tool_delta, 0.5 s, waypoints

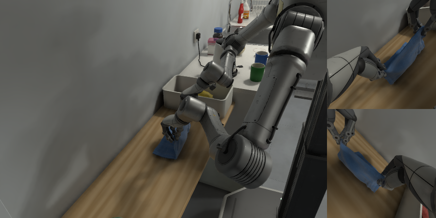R 85 693 1041, 0 100 -9, -100 0 8, 0, tips 18 49 133, 18 63 136, 6 57 134, -11 55 131. L 7 693 855, 5 100 7, 77 0 -63, 0, tips 17 -43 135, 25 -56 136, 7 -55 136, -11 -51 132. Camera 818, -3 54 84, 100 6 0

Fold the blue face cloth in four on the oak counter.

R492512516500499499500t504528485i503477491m500494497r500501500 L495487515500500500501t505463482i495522490m499512494r500500500
